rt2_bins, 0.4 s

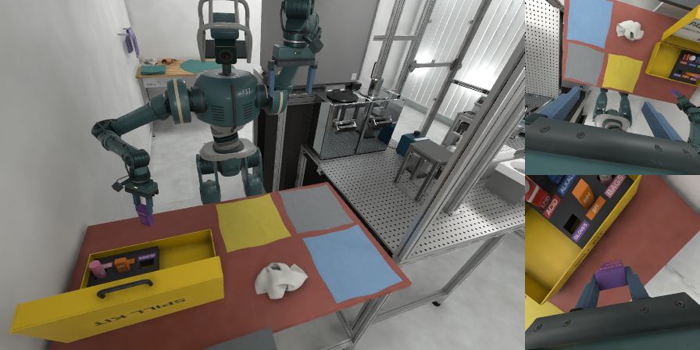R 347 -404 156, 17 -13 -98, -60 -80 0, 43. L 445 111 606, 0 0 -100, 0 -100 0, 110. Base. Camera 1117 -199 843, -75 26 -60, 30 95 4

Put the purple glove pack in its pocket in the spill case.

0 157 126 129 127 129 168 178 128 128 128 128 128 128 0 128 128 128
